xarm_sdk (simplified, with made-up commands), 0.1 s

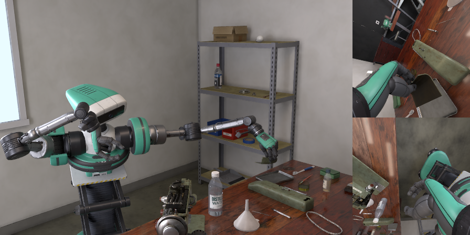R 521 21 310, 18 89 -43, -23 -39 -89, 30, tips 15 24 124, 24 69 125, 6 69 125, -10 40 66, -22 39 60. L 436 804 137, -1 34 -94, -99 -13 -4, 0, tips 15 -38 124, 23 -51 125, 5 -51 123, -10 -43 56, -22 -42 51. Camera 1961 -246 794, -92 33 -23, 34 94 -2
right.set_servo_cartesian([520.7, 21.1, 309.5, -115.7, 8.0, -15.1])
right.set_gripper_position(268)
right.move_thumb(14.8, 23.8, 124.4)
right.move_index(23.8, 68.9, 125.1)
right.move_middle(6.1, 69.2, 125.1)
right.move_ring(-9.7, 40.3, 66.0)
right.move_little(-21.6, 39.5, 59.6)
left.set_servo_cartesian([436.5, 803.7, 136.7, -177.6, 19.5, -81.5])
left.set_gripper_position(0)
left.move_thumb(15.2, -38.1, 124.3)
left.move_index(22.9, -50.9, 125.2)
left.move_middle(5.0, -50.6, 123.2)
left.move_ring(-10.1, -43.3, 55.7)
left.move_little(-21.9, -41.8, 51.2)

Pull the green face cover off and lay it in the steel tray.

right.set_servo_cartesian([520.8, 20.3, 309.1, -115.7, 8.0, -15.1])
right.move_thumb(14.9, 23.9, 124.9)
right.move_index(23.7, 68.1, 125.1)
right.move_middle(5.5, 68.5, 125.2)
right.move_ring(-9.8, 40.3, 66.1)
right.move_little(-21.5, 39.5, 59.7)
left.set_servo_cartesian([428.8, 839.3, 105.3, -178.5, 21.4, -77.8])
left.move_thumb(17.2, -56.1, 117.8)
left.move_index(21.1, -41.8, 121.4)
left.move_middle(5.8, -44.1, 118.9)
left.move_ring(-10.4, -42.8, 55.8)
left.move_little(-21.5, -41.8, 51.3)
